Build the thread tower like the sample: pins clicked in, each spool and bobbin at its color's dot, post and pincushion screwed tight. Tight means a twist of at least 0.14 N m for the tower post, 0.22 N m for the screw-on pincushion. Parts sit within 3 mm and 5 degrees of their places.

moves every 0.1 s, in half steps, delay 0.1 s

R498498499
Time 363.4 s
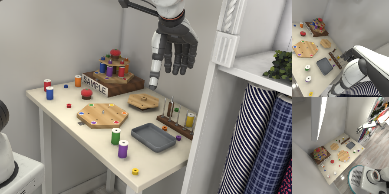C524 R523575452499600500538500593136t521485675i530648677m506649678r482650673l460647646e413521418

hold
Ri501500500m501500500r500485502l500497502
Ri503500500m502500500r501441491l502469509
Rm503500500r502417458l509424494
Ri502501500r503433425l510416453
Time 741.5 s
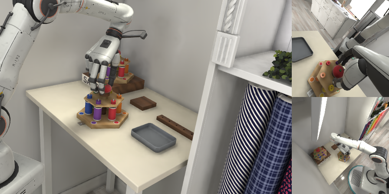C524 R474616517499600501478501402066t521523677i534609678m509610678r486558588l470556582e425533459

R498498499499394497500r500500503l500500502
R498498499501396498500r500500503
R500498500501394498500r500500503
R500498500501396498500
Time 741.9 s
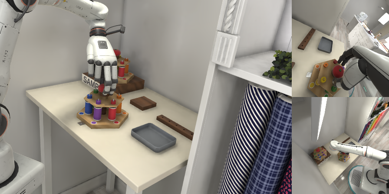C524 R474616517499600500546501411065t521523677i534609678m509610678r486557591l469556584e416527450

R498498499501394498500
R496498499501396498500
R496498499503398499500
R496500499503402499500
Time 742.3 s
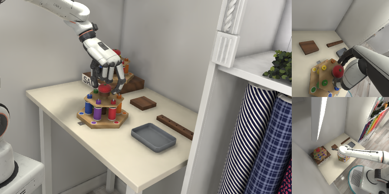C524 R475616517499600499598501480065t521523677i534609678m509610678r486558593l470556584e404520424

R496498499503414499500
R498498499504430499500
R498498499504442499500
R498498499504446499500
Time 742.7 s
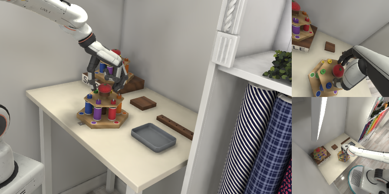C524 R474616517499600498594501535065t521523677i534609678m509610678r486558593l470556584e400520413

R500496500503452499500
R501498498503458499500
R501498498504460501500
R501498498502460501500
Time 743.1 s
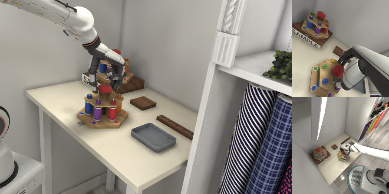C524 R474616517500600498574501567065t521523677i534609678m509610678r486558593l470556584e396521410

R502498501502462501500
R500500500502462501500
R501500498502460501500
R500498500502460501500
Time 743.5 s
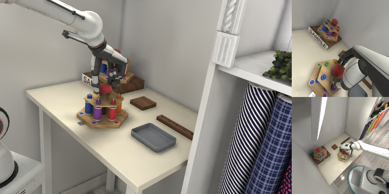C524 R474616517500600499551501586065t521523677i534609678m509610678r486558593l470556584e396521411

R500498500501460503500
R500500500499460502500
R500498500501452503500
R498500499501444503500
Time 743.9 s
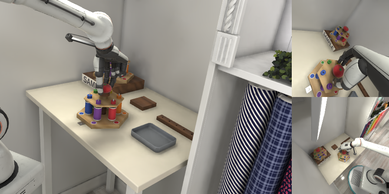C524 R474615517501600499522501598065t521523677i534609678m509610678r486558593l470556584e399520416

R500500500499442502500
R500500500499436502500
R500500500499424502500
R499500497499416502500
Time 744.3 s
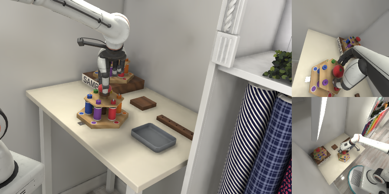C524 R474615517501600500477500597065t521523677i534609678m509610678r486558593l470556584e409520423

R499500497497408503500
R501500498497402503500
R500500500497412503500
R500500500497432503500
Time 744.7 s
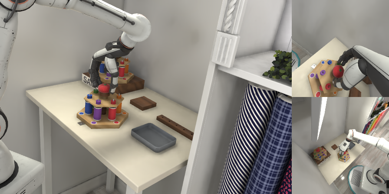C524 R474615517501600501420500560065t521523677i534609678m509610678r486558593l470556584e424525436

R499500497496462501500
hold
R499498497497498501500
hold
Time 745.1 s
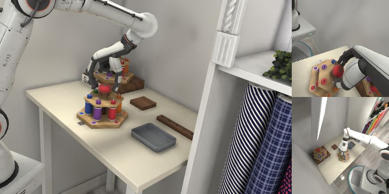C524 R474615517501600501405501531065t521523677i534609678m509610678r486558593l470556584e431529444

hold
R499500497
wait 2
R499500497
hold
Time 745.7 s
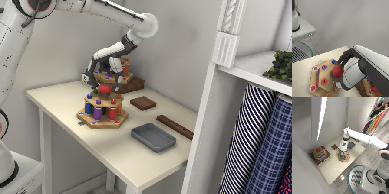C524 R474616517500600500405500531065t521523677i534609678m509610678r486558593l470556584e431529444

R499498497
hold
R499498497
Rt500505500i500495500m500495500
hold
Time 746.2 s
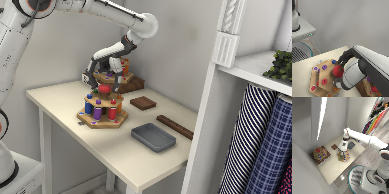C524 R474616517500600500405500531063t521524677i534608678m509608678r486558593l470556584e431529444

Rt500505500i500495500m500495500
Rt500505500i500495500m500495500
Rt500499500i500495500m500495500
Rt500499500i500495500m500495500
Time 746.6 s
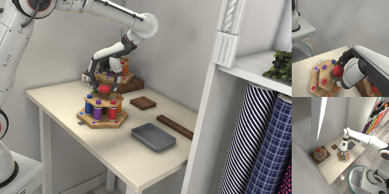C524 R474616517500600500405500531052t522528677i534601678m509601678r486558593l470556584e431529444

Ri500495500m500499500
Rt500504499i500499499m500499499
Rt500511498i499497499m500496499r500500498l501500498
Rt501517497i499494498m500493498r500500496l501501496
R499498497500506500500t501517497i499492499m499492498r500500496
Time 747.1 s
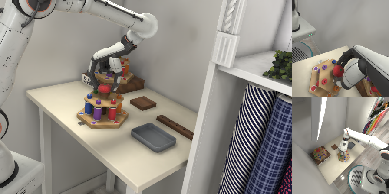C524 R474616517500600500405500531049t521529676i534599678m509600678r486558591l470556582e431529444

R498498499500518500500r500500496l501501496
R498498499500540500500m500492498r499500496l500501497
R498498499500572500500t501517497i499492498r499500496l500501497
R499500497503592499500r500501496l500501497
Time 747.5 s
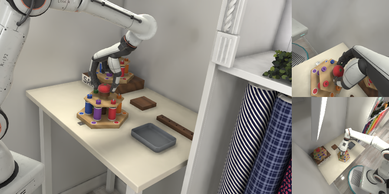C524 R474616517500600499419500558048t521529676i534598678m509599678r486558586l470558578e426526438

R501500498503598499500
R501500498503594497500t502517497r500501496l500501497
R501500498503586497500
R499500496503576497500r499501497l500501497
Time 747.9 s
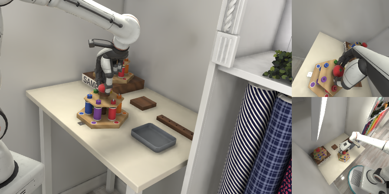C524 R474616517499600499468501595048t521529676i534598678m509599678r486559582l469559574e414521428

R501500496501570496500
R501500496501558496500r500502499
R499500496501550496500
R499500496501544498500
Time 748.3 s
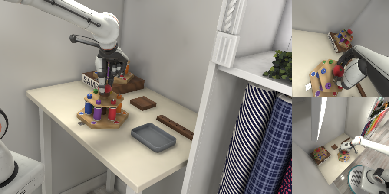C524 R474615517499600500522501598048t521530676i534599678m509600678r486560580l469560572e400520416

R499500496501542498500
R501500496499542497500
R499500496499542497500
R499500496501540498500
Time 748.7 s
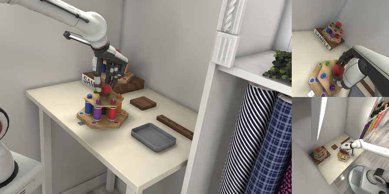C524 R474615517499600500552501586048t522530676i534599678m509600678r486560580l469560572e396521411

R499500497500540500500t502515498m499490497r499501499
R499500497498540499500
R499500497498540499500
R499502496498542499500
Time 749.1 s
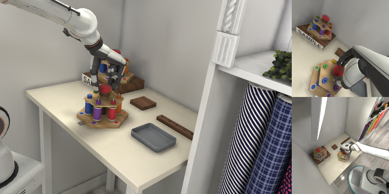C524 R474615517499600500573500569048t522530677i534599678m509600678r485561579l469560572e396521410

R499502496498546499500
R499502496498548499500
R499502496498550499500
R499502496498562499500t500514497i498490498
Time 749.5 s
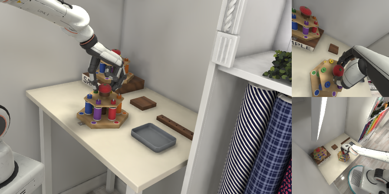C524 R474615517499600501592501539048t523531677i534599678m509600678r485561579l469560572e398520411

R499500496496582499500
R501500496496594501500
R502500494496600501500
R500500494496600501500t498515497m500492497
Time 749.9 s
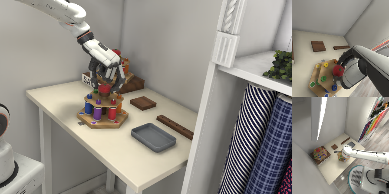C524 R474615517499600501597501478048t523530677i534599678m509599678r485561579l469560572e404520423

R499498496497604501500
R499498496497604501500
R497498495497604501500
R497498495497606501500
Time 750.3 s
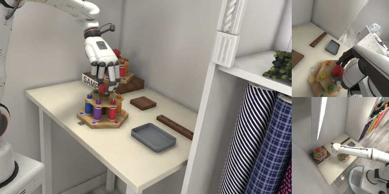C524 R474616517501600501552501415048t522529677i534598678m509599677r485561579l469560572e413525445

R497496495499606504500
R497496495499606504500
R497498497499604502500
R495496496501598503500t504517497i499494498m500493498
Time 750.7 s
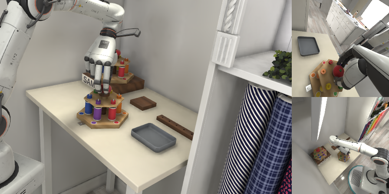C524 R474616517502600500465500406048t517529676i534597678m509599677r485561579l469560572e428535461

R495496496501584503500
R497498497501562503500t509517498
R499498497501530503500t511517498i498494499
Rt513516498
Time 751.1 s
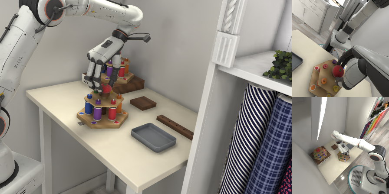C524 R473616517500600499427500431046t514530676i534597677m509598677r485561579l469560572e433537460

hold
Rt514517497
R501500496502504501500
R501500496503510499500
R502500494503522499500t515517497i498492498
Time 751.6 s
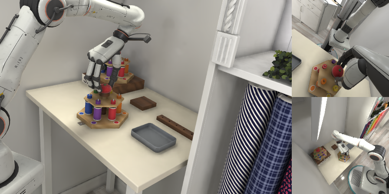C524 R473616517500600500426499432046t515530676i534597678m509597677r485561579l469560572e433537460

R500500494503542499500
R501500496500554500500
R501500496500550500500
R502502494503538499500
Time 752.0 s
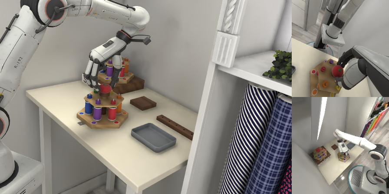C524 R473615517500600499412500453046t516530676i534597677m509597677r485561579l469560572e435536458

hold
hold
R502502494502504501500
hold
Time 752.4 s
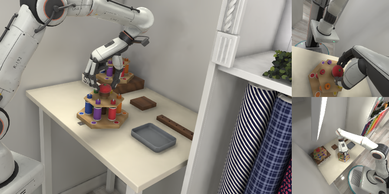C524 R473615517500600499405500468045t517530676i534597677m509597677r485561579l469560572e435535456

hold
Rt508510499i499495499m499497499
R500504494501500498500t501502500i500499500m500499500
R500504494501496498500t500499500i500501500m500501500
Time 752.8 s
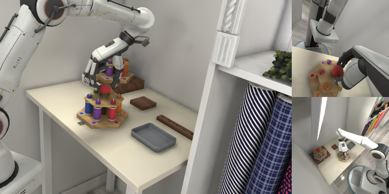C524 R473615517500600500405500468046t516530676i534597677m509597677r485561579l469560572e435535455

R501502496500488500500t501499500i500502500m500502500
R501502496500468500500t502499500i500503500m500503500
R502502494500446500500t502498500i500503500m500503500
R499502496500424500500t502493500i500508500m500510500r500498503l501498503
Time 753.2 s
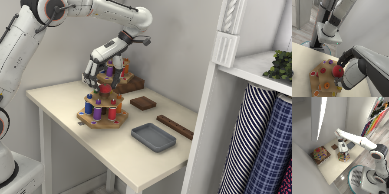C524 R474615517500600500412500453051t517528676i534600677m509600677r485561579l469560572e435536457

R501500498500412500500t503493500i500509500r500499505l500498505
R501498498501404498500t503496500r501496507l501497508
R501498496499398497500t503501501m500502501r500498508l501498506
R499498496498406499500i499501501r500500505l500500504
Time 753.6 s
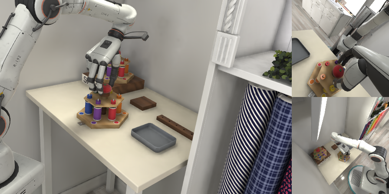C524 R474616516500600501468501405067t520521676i534609677m509609677r486557588l469556580e427534460

R499498497498424499500t501502500r500501505l501500502
R501498498498450499500r500500503l501500502
Rr500500503l501500502
Rr500499502l500500502
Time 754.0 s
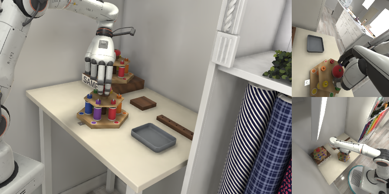C524 R474616516499600500505500400065t521524676i533610678m509610678r486558593l470556583e422531457

Rl500499502
Rt500501500i500498500m500499500
Rt500505500i500494500m500495500
Rm500495500
Rt500504500i500494500m500495500
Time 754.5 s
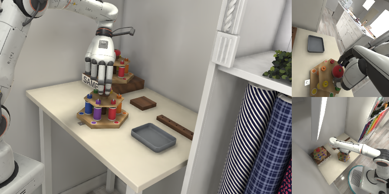C524 R474616516500600500505500400059t521526677i533605678m509607678r486557594l469555585e422531457

Rt500499500i500494500m500495500
Ri500494500m500495500
Ri500494500m500495500
Ri500498500m500495500
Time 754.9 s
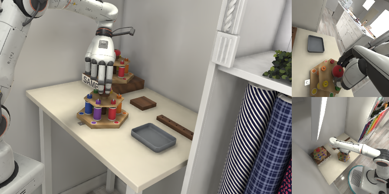C524 R474616516500600500505500400053t521526677i533599678m509601678r486557594l469555585e422531457

Rm500495500
Rt500502500i500497499m500499500
Rt501509499i500494498m500497498r500501498l501501498
Rt501515498i499491498m500495498r500500496l501501496
Rt501518497i499490498m500493497r500500496
R501498498501506498500m500493498r500500496l501501496
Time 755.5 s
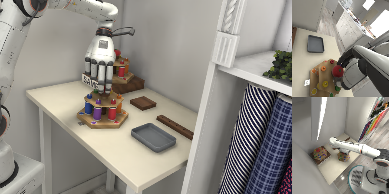C524 R474616516499600500505500400048t521527676i534597678m509597678r486557591l470556582e422531457

R499498497501516498500i499489498m500492498r500500496l501501497
R499498497500538500500r500500496l501501497
R499498497500562500500r500501496l500501497
R498498499499576502500t507517497r499501496l500501497
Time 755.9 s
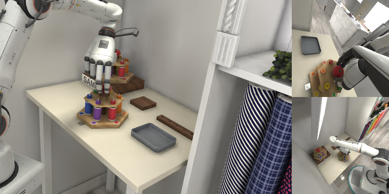C524 R474616516501600500478500402046t514528676i535595678m510597678r486557586l470558577e426534460

R496500499501582503500t511517498i498492498m499491497r499501496l500501497
R496502499502574501500t514516498m499491497r499501496l500501497
R496502499502560501500
R498502499501538503500t515515498i497492498r500502498l500501498
